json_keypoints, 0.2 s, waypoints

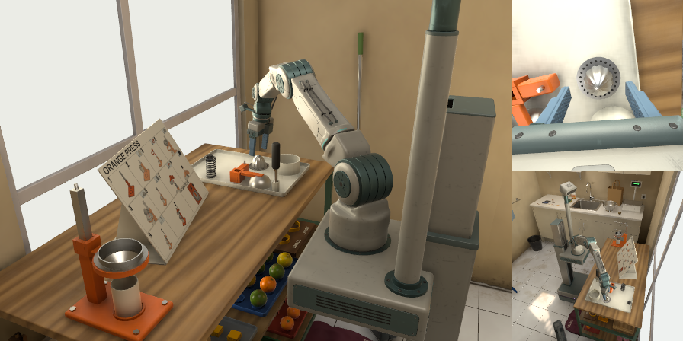R 542 -490 75, 11 -1 -99, -16 -99 -1, 76. Base. Camera -108 1010 702, 37 -84 -40, -92 -40 -1
{"arm": {"points": [528.8, -488.6, 194.4, 549.8, -442.0, 75.6, 534.7, -537.3, 74.7]}, "base": [0.0, 0.0, 0.000]}

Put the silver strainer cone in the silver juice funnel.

{"arm": {"points": [528.8, -488.5, 190.7, 549.8, -442.0, 71.8, 534.7, -537.3, 71.1]}}
